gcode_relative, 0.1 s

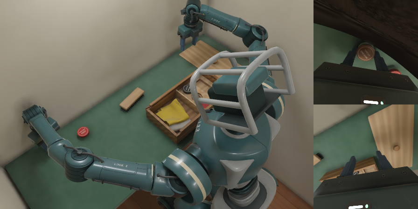R 499 -316 163, 2 1 -100, -18 -98 -1, 61. L 584 438 25, 0 2 -100, 20 -98 -2, 51. Base. Camera -132 481 1013, 45 -41 -80, -69 -72 -2

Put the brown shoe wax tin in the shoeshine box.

T2 G91 G1 X0.0 Y0.0 Z0.0 A0.0 B0.0 C0.0 S40.0
